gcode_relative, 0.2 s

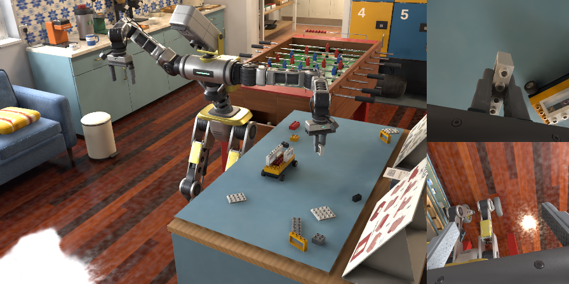R 377 -273 1141, 0 0 -100, 0 -100 0, 110. L 251 639 931, 0 0 -100, 66 -75 0, 15. Base. Camera 1738 1110 1743, -75 -49 -45, -53 85 -5

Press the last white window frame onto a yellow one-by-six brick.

T2 G91 G1 X41.3 Y-39.3 Z13.7 A0.1 B-0.1 C-15.2 S0.0
